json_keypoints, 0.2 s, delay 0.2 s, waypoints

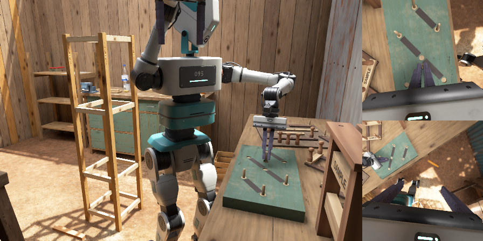R 405 -241 544, 0 0 -100, 0 -100 0, 128. L 466 129 86, 16 -20 -97, -77 -64 0, 8. Base. Camera 1126 -659 515, -83 48 -27, 50 87 -1
{"right": {"points": [405.4, -241.2, 663.7, 405.4, -167.3, 543.6, 405.4, -315.3, 543.7]}, "left": {"points": [446.1, 153.0, 201.8, 455.0, 119.6, 86.0, 476.8, 137.8, 85.9]}, "base": [0.0, 0.0, 0.000]}

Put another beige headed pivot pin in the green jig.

{"right": {"points": [405.6, -241.0, 663.4, 405.6, -167.0, 543.4, 405.6, -315.0, 543.4]}, "left": {"points": [446.7, 153.1, 201.8, 458.6, 122.3, 85.9, 474.4, 135.4, 85.9]}, "base": [-0.6, 0.0, 0.000]}
